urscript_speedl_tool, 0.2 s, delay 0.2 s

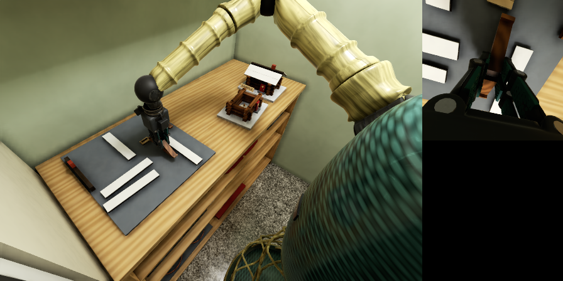R -185 560 525, 0 100 0, 65 0 76, 20. Base. Camera 639, 2 73 69, 100 -3 0

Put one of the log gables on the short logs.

speedl(in_tool([-0.034, 0.228, -0.054, 0.00, 0.01, -0.07]), a=5)
rq_move(229)
set_base([0.000, 0.000, 0.00])
